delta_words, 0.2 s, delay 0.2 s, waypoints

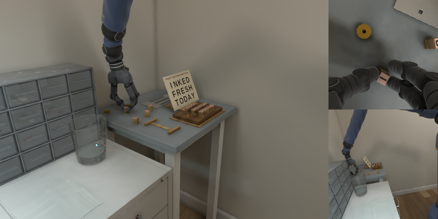R -175 374 1022, 13 98 12, 93 -8 -35, 12, tips 0 -18 176, 15 17 178, -15 16 179. Base. Camera 409, 0 36 93, 100 1 0

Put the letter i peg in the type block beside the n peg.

R up 1 tipaway 0 close 11t500509497i500494498m500492497 B500500500
